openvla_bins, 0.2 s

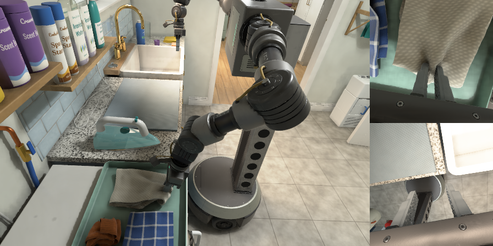R -45 -476 1370, -5 89 46, 0 -46 89, 50. L -65 230 775, -36 75 56, 0 -60 80, 12. Base. Camera 681, 5 -79 -61

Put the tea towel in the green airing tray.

128 128 128 128 128 128 117 128 129 129 128 128 129 56 128 128 128
